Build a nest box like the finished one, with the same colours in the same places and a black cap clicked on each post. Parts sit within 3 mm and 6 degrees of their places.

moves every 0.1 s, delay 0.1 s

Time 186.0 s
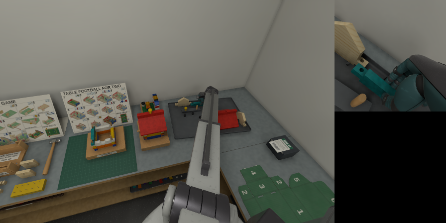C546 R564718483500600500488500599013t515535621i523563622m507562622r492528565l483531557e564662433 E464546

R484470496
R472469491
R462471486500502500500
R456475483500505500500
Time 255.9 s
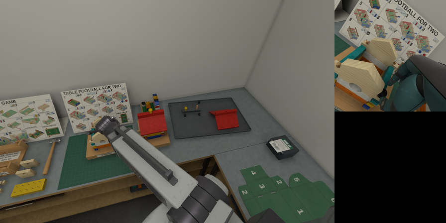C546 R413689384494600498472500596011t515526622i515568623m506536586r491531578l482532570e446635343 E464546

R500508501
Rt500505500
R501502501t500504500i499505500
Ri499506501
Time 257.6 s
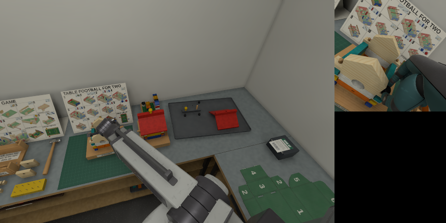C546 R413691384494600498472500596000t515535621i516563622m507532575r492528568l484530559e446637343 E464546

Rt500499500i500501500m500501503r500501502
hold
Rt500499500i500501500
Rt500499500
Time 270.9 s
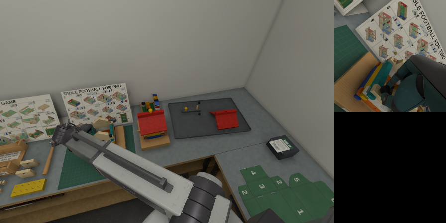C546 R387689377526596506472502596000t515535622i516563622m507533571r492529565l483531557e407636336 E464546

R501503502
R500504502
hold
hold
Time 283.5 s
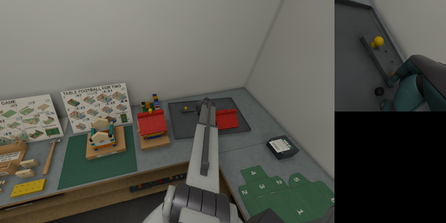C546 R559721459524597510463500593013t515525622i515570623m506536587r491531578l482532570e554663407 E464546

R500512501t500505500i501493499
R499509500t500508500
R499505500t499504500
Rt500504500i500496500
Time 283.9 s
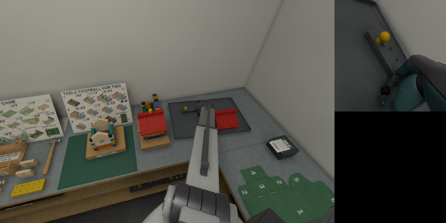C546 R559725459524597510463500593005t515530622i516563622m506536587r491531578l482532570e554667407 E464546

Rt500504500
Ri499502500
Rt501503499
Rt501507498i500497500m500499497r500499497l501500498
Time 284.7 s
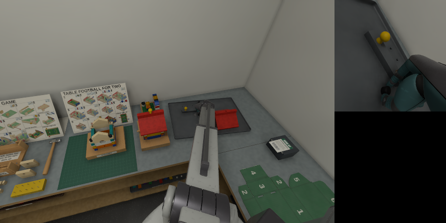C546 R559725459524597509463500593000t514533622i516562622m506534583r492530575l483531566e554667407 E464546

R499495501i500496499m500498496r500499496
R500493500t501506498i500497499m500499497r500499496l501500498
R500495500m500500498r500500497
Rm500501499l500501501
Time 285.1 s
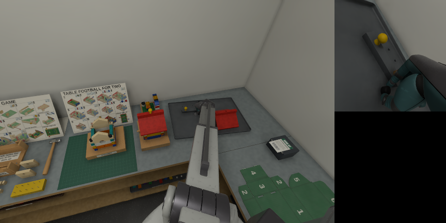C546 R560723459524597510463500593000t515534622i516562622m506532579r492529571l483530562e554666407 E464546

hold
hold
R498494501
R496487501
R490477502
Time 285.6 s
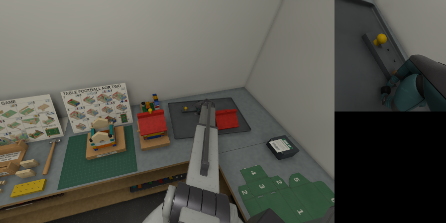C546 R559722459524597510463500593000t515534622i516563622m506533578r492529571l483531563e554665407 E464546

R482469503
R471465503
R463464502500499499500
R457468500
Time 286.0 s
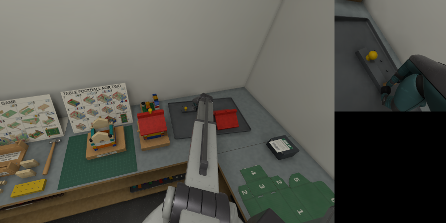C546 R552709460524597510463500593000t515534622i516563622m506533578r492529571l483531563e548654407 E464546

R454473497499499500500
R453476494
R452479492499498500500
R451482489i501495499
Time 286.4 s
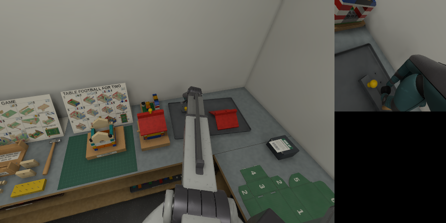C546 R532696458525596509462501592000t515534622i516563622m506533578r492529571l483531563e531642405 E464546

R451484487499499500500t501507498m500500499r500500498l501500500
R451485486499499500500t500508498i501493499m500500498r500500497l501500499
R451487485499498500500m500500497
R451489484r500500496l501500499
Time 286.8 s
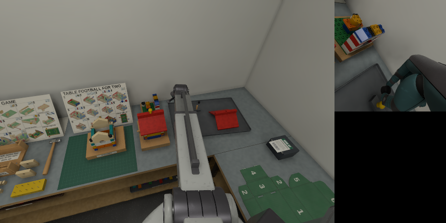C546 R511689452525596509460502592000t515534622i516563622m506533577r492530570l483531562e513636399 E464546

R451490482499499501500
R451491481499498501500
R452491481499498500500
R452492480
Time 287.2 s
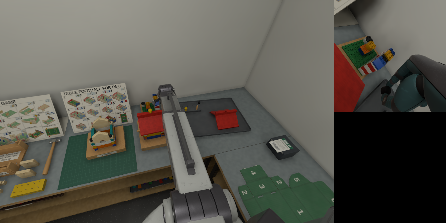C546 R489684444525597508458503591000t514534622i516562622m506533575r492529568l483531560e496631392 E464546

R452492479499499500500t502509497m500500499
R452493479
R452494479499499501500
R452494479500498501500
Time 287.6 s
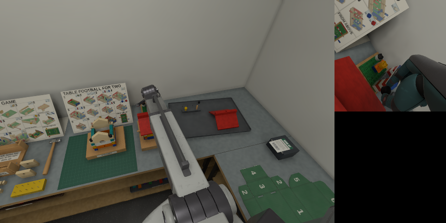C546 R468680435525596508456504590000t514534622i516562622m506533575r492529568l483531560e479628384 E464546

R452493479
R453493478500499500500
R453494479500498500500
R452494479
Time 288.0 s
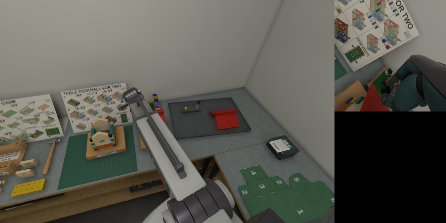C546 R447677425525596509455503589000t515534622i516562622m506533574r492529568l483531560e462626375 E464546

R452494479500499501500
R452494480500498501500
R452494480
R451494481500499500500
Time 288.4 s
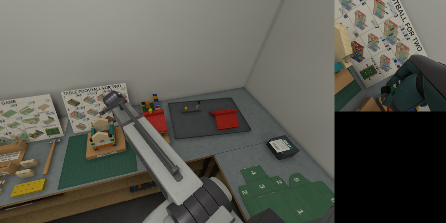C546 R426674415525596510452503588000t515534622i516562622m506533574r492529568l483531560e445624368 E464546

R451494483500499500500
R451495484500498501500
R450497485501498501500
R450501488500498500500
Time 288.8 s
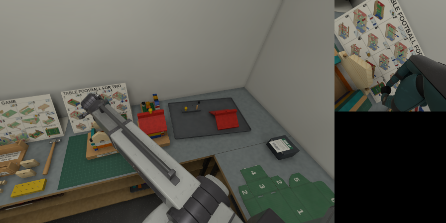C546 R404672406524596511451502587000t515534622i516562622m506533574r492529568l483531560e427621361 E464546

R452506491500498500500t502508497i501495499
R459515496t502509497i501494499
R469523500500499501500t501508497i500495499m500500501
R481527501i500496499l500500501
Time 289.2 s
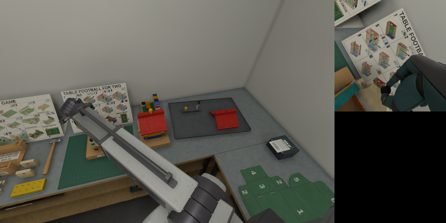C546 R383675402525596513449502586000t515534622i516562622m506533574r492529568l483531560e408624359 E464546

R491529501i500495499r499500499
R497522501t501507498i501495499
R500514501t501505498i501496499m500500501r499500500l501500502
R501506501m500500502r500500501l501500503
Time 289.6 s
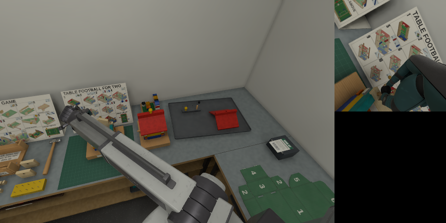C546 R377686402524596513448502586000t515535622i516563622m506533575r492529568l483531560e403634359 E464546

hold
Ri500495499m500500502
hold
hold
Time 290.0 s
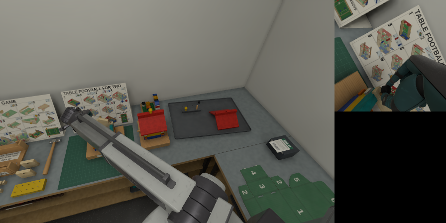C546 R377688402524596513448502586000t515535622i516564622m506533577r492529570l483530562e403635359 E464546

hold
R501500502
R502500502
hold
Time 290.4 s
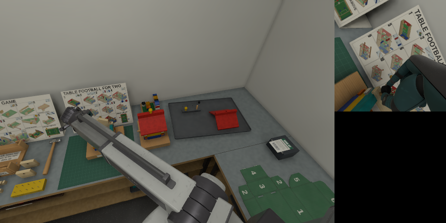C546 R377688402524596513448502586000t515535622i516564622m506533578r492529570l483530562e403635359 E464546

hold
hold
R503501500
R506502499
R505503501
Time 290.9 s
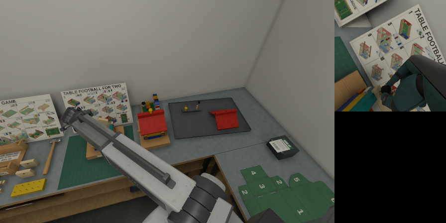C546 R378688402524596513448502586000t515535622i516564622m506533578r492529570l483530562e404636359 E464546

R502503502
R501502503
R501502503
R501503502
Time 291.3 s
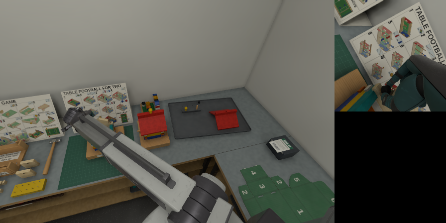C546 R379690403524596513448502586000t515535622i516564622m506533578r492529570l483530562e405637359 E464546

R501504501
hold
Rt499505499
hold
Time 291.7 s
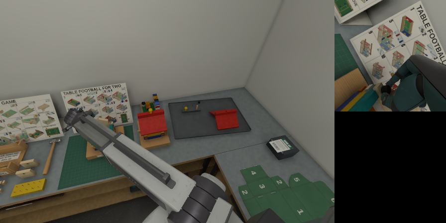C546 R379691403524596513448502586000t515535622i516564622m506533578r492529570l483530562e405638360 E464546

hold
R500502501
R500503501t500504499i501496500r500500499
Rt500501500i500499500r500500499
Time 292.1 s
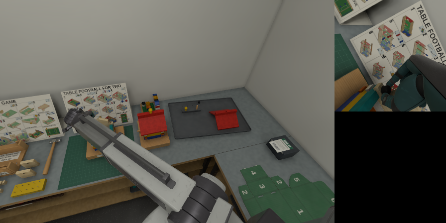C546 R379691403524596513448502586000t514535622i516564622m506533578r492529570l483530562e405638360 E464546

Rt500499500i500501500r499500500l500500499
Rr499500500l499500500
Rt500499500i500501500r500500499l500500501
Rt500499500i500501500r501500500l501500501
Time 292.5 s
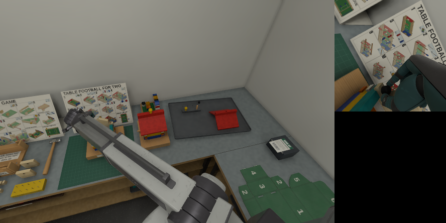C546 R379691403524596513448502586001t514533622i516565623m506533578r492529570l482530562e404638360 E464546

Rt500498500i500502500l501500500
hold
Rt501497500i500502500m500501502r499500502l500500502
Rt501495500i500502500m500501503r499501503
Rm500501503r499502504
Rm500501503r500501503l500501502
Rt500499500m500501503r500501503l500501502
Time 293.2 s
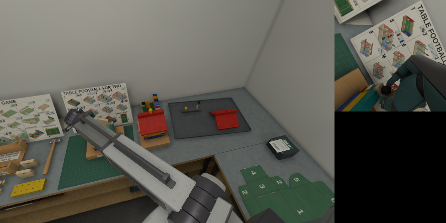C546 R379692403524596513448502586008t515528622i516568623m506534581r491530573l482530564e405638360 E464546

Rm500501503r500500503l500502506
R501500501m500501503
Rm500501503r500500502
Rl500501502
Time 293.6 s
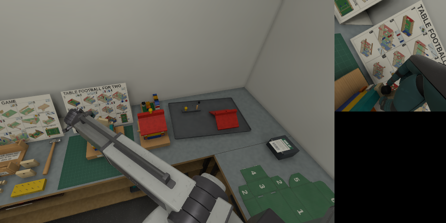C546 R379692403524596513448502586010t515527622i516568623m507536585r491531578l482532569e405638360 E464546

R501499501
R501495501m500500501l500500501
R500490501
R499489503
R497491506
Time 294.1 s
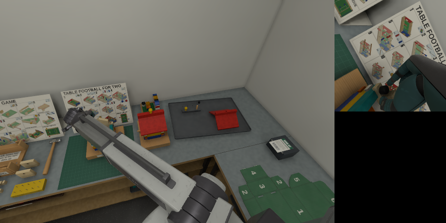C546 R379689403524596513448501586010t515527622i516568623m507536587r491531579l482532570e405637360 E464546

R495495509
R493499511
R494501510
R497503507
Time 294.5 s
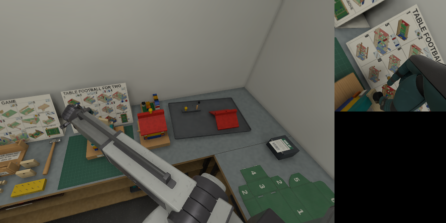C546 R377687406524596513448502586011t515527622i516568623m507536587r491531579l482532570e402635363 E464546

R500505504
R501507502
R501510501
R501512501
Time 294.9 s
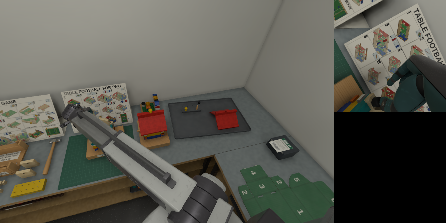C546 R376688407524596513448502586010t514527622i516568623m507536587r491531579l482532570e401636364 E464546

R501511502
Rt503499501
R502507503t504498502
R502503503t505499502
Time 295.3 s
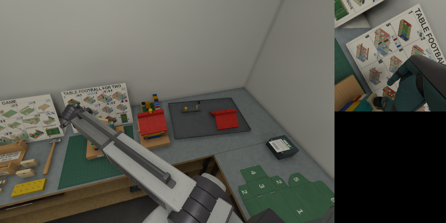C546 R377687408524596512449502586010t512528621i516568623m507536587r491531579l482532570e401634365 E464546

R502499502t505499502
R502496501t505499502
R504496497t504499501
R506498492t500500499
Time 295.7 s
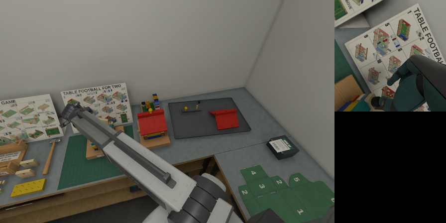C546 R376688407524596512448502586011t517527623i516568623m507536587r491531579l482532570e401635364 E464546

R507501491t498501499
R507504492t497501499
R505507494
R503509497t499502500
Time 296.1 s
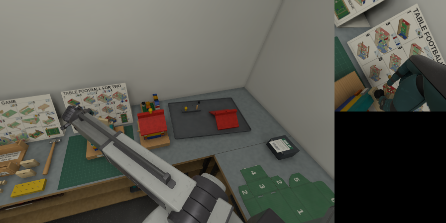C546 R378688404524596513448501586010t516527622i516568623m507536587r491531579l482532570e404635361 E464546

R501509499t500505500i500497500
R500508501i500494499
R500505501t500505500i501492499
Rt500504500i500498500
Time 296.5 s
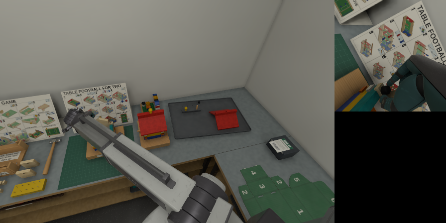C546 R379692403524596513448501586005t515531622i516566623m507536587r491531579l482532570e404639360 E464546

Rt500501499i500503500
Rt500505498i500498500m500499498r500500497l500500499
Rt501509496i501492498m500498496r500499496l501499496
Rt501510497i501491498m500498496r500499496l502499496
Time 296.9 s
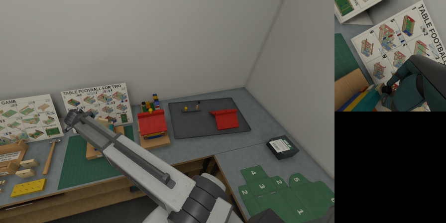C546 R379692402524596513448502586001t515534621i516564623m507536586r491531578l482532569e404639360 E464546

R501499501t501512497i501489498m500498496r500499496l502500496
R501497501m500498496r500499496l502500496
Rm500498496r500499496l501499496
R500497501m500499496r500499496l501499496
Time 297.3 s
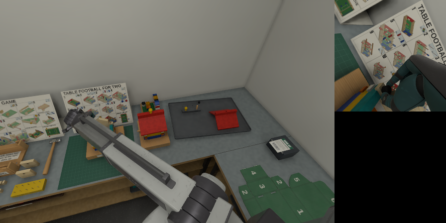C546 R379692402524596513448502586000t516535622i516563622m507533581r492530573l484531564e405639360 E464546

Rm500499496r500499496l500499496
Rt501512495m500499496r500499496
R501498501m500499496r500499496l500500498
Ri501491498m500499496r500499496l500501498
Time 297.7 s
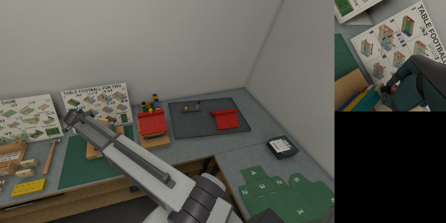C546 R379692402524596513448502586000t516535622i516563622m507532576r492528569l484530559e404638359 E464546

Rt500509497i501493499m500500498r500500497
Rt500503499i500498500m500500501r500501500l500500501
Rt500499500i500501500m500500502r500501502
Rm500500502r500500502l500500501
Rt500499500i500501500l500500501
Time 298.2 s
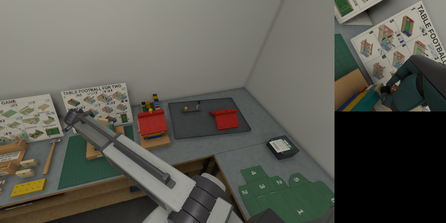C546 R379691403524596513448501586000t516534622i516563622m507531575r492529568l483531558e404638360 E464546

Rt500499500i500501500
Rt500497500i499503500
Rt500494500i500505500m500501503r500501503l500500502
Rm500502505
Ri500502500m500502506r499502507l500501508
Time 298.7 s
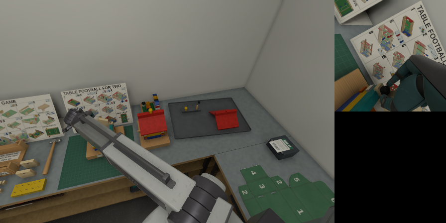C546 R379691403524596513448502586006t516529622i515567623m507532577r492529570l483531560e404638360 E464546

Rm500501503r499502506l499501508
Rt499500500m500501503r499502505l499501507
R501499501t500498500i500501500m500501503l499501505
R501494501i500502500r500500501l500501502
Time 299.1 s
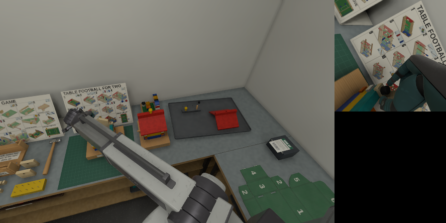C546 R379691403524596513448502586009t515527622i515568623m507534582r491531577l482531568e404638360 E464546

R501487501t500498500m500501503l500501502
R503476501499503501500m500501502
R508468503499506502500m499501502
R520466507498510504500m499501501
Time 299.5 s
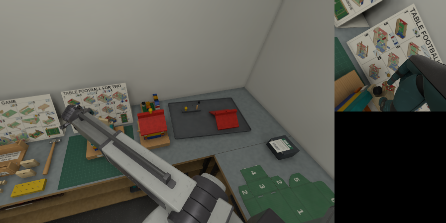C546 R380683403523597511451502587012t515525622i515570623m507535586r491531578l482532570e405633360 E464546

R533469510498513505500
R543476512498515505500
R549483514498515505500
R551490515499514505500
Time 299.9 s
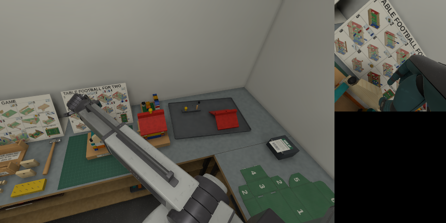C546 R395671407517598504469501595013t515525622i515570623m506536586r491531578l482532570e415621362 E464546

R552494515500513505500
R552497515500513505500
R552499516500512505500
R552501516500512505500
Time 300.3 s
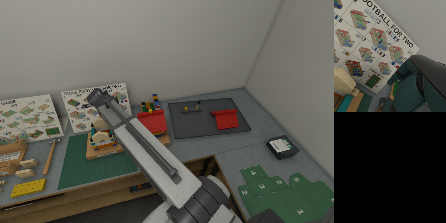C546 R417669413509600501489500599013t515525622i515570623m506536586r491531578l482532570e434619366 E464546

R552503516500512504500
R551505516501511504500
R550506517501511504500
R551507517501511504500
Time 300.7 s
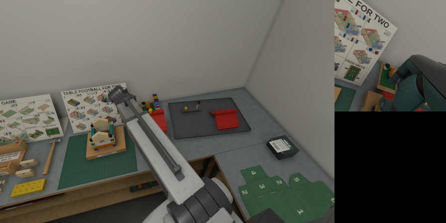C546 R440670420501600501507499600013t515525622i515570623m506536586r491531578l482532570e453620370 E464546

R551508518501511504500
R550509518501511504500
R549509518502511504500
R549510518502511504500
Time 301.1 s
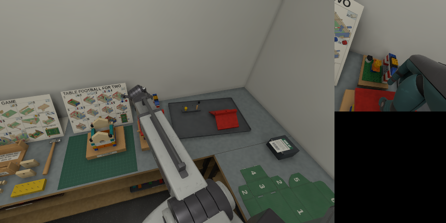C546 R462674428494600502523499597013t515525622i515570623m506536586r491531578l482532570e470623375 E464546

R549511519501511504500
R549512520501511503500
R548512520502510503500
R547512520502510503500
